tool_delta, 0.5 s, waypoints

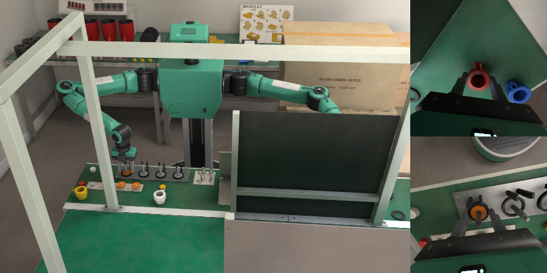R -406 1254 1566, -1 100 -1, 100 1 -9, 50. L 613 1250 1388, 0 100 0, -48 0 88, 52. Base. Camera 1293, -1 56 83, 100 2 0

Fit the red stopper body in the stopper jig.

R448458458500500500500 L500500501500500500490 B500500500
